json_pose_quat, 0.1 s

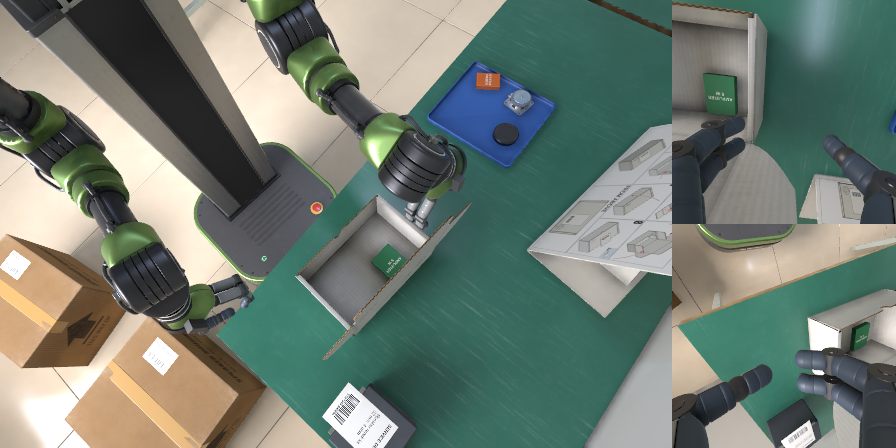R 429 -204 126, 21 40 -89, 8 90 42, 20, tips 0 -19 129, 12 18 131, -12 18 130. L 559 195 143, 9 0 -100, -3 100 -1, 75, tips 0 47 145, 12 -46 146, -12 -46 147. Base. Camera 677 -83 846, -30 16 -94, 70 71 -11
{"right": {"position": [0.429, -0.204, 0.126], "rotation": [0.094, 0.059, 0.971, 0.210], "gripper": 0.020, "thumb": [0.000, -0.019, 0.129], "index": [0.012, 0.018, 0.131], "middle": [-0.012, 0.018, 0.130]}, "left": {"position": [0.559, 0.195, 0.143], "rotation": [0.043, -0.015, 0.999, -0.003], "gripper": 0.075, "thumb": [0.000, 0.047, 0.145], "index": [0.012, -0.046, 0.146], "middle": [-0.012, -0.046, 0.147]}, "base": [0.000, 0.000, 0.000]}

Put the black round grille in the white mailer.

{"left": {"position": [0.556, 0.272, 0.144], "rotation": [0.033, -0.024, 0.999, 0.001], "gripper": 0.076}}
